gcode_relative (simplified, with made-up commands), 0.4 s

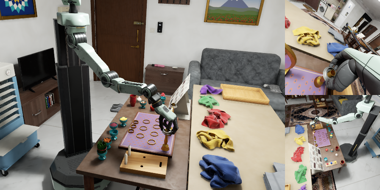R 828 317 938, 0 2 -100, 87 50 1, 41, tips 19 24 148, 31 83 150, 8 86 150, -14 52 67. Base. Camera 1737 -414 1642, -79 47 -39, 50 87 5

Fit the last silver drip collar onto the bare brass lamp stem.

G91 G1 X0.6 Y-0.2 Z-2.2 A0.0 B0.0 C0.0 S27.6
M100 (thumb) -1.1 -15.3 2.9
M100 (index) 1.0 8.6 1.9
M100 (middle) -0.7 8.6 2.9
